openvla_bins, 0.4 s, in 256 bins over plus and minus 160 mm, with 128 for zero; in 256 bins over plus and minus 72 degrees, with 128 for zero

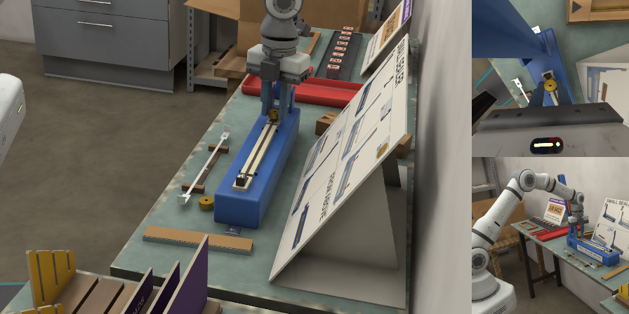R 75 -90 1240, -4 88 48, 87 27 -41, 25. Base. Camera 592, 4 -88 -47

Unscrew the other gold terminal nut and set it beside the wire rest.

131 128 128 132 51 86 48 128 128 128
